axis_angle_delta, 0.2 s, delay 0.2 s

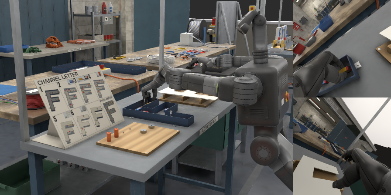R 490 -395 159, 60 -22 -77, 72 -26 64, 86, tips 15 -4 124, 21 98 125, 4 97 125, -12 98 122, -28 98 106. L 651 -126 8, 1 0 -100, -100 -6 -1, 2, tips 14 -35 124, 16 -58 125, 6 -45 63, -10 -42 56, -22 -42 51. Base. Camera -293 1635 566, 46 -85 -25, -88 -48 1

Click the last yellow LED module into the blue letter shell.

right position: 0.0 0.0 0.0; gripper: 8.7; thumb: 0.0 0.0 0.0; index: 0.0 0.0 0.0; middle: 0.0 0.0 0.0; ring: 0.0 0.0 0.0; little: 0.0 0.0 0.0
left position: -0.1 0.0 -0.2; rotation: 0.12 0.09 -0.99 1.2; gripper: 0.0; thumb: 0.3 -1.4 -0.5; index: 0.3 1.4 -0.6; middle: 0.0 0.0 0.1; ring: 0.0 0.0 0.0; little: 0.1 0.0 0.0
base: 0.0 0.0 0.0
